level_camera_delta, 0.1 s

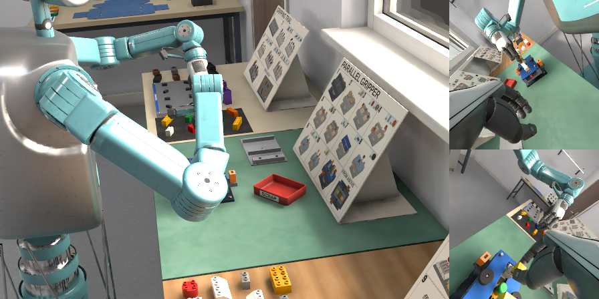R -95 642 1414, 0 100 7, -12 -7 99, 1, tips 16 35 124, 16 58 125, 7 45 63. L -110 640 1664, 0 100 1, -34 -1 94, 20, tips 15 -29 124, 24 -64 126, 6 -65 125. Base. Camera 773, -3 42 91, 100 6 0

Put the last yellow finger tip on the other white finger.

R500503500500500500499t501516494i503485494m500500500 L500500500500500500501t500500500i500500500m500500500 B500500500
